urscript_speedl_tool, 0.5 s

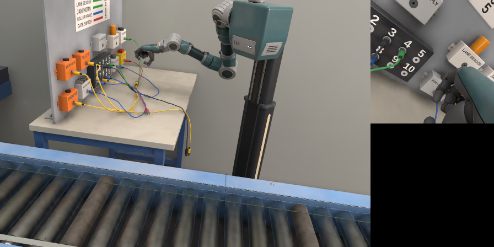R -196 493 1755, -39 91 17, -86 -42 28, 13, tips 17 27 106, 18 66 108, 6 44 74, -10 40 66, -21 39 60. Base. Camera 1486, 4 43 90, 100 -9 0

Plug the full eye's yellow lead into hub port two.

speedl(in_tool([-0.003, -0.003, 0.059, 0.03, -0.54, -0.43]), a=5)
rq_move(222)
set_thumb([0.000, 0.000, 0.000])
set_index([0.000, 0.000, 0.000])
set_middle([0.000, 0.000, 0.000])
set_ring([0.000, 0.000, 0.000])
set_little([0.000, 0.000, 0.000])
set_base([0.000, 0.000, 0.000])
